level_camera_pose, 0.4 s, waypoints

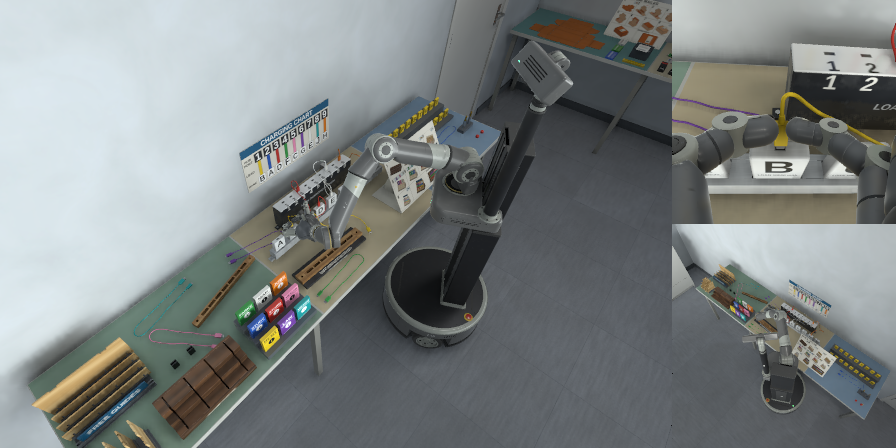R -204 1310 1121, -65 40 64, 69 -3 72, 5, tips 0 -17 158, 30 109 170, 0 12 161, -30 115 165. Base. Camera 1442, 0 76 65, 100 0 0
R449827530435540564569497572005t500500500i500500500m500500500r500500500 B500500500

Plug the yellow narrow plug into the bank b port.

R449828530435541564569498572000t500505497i500505496m500493496r500501499
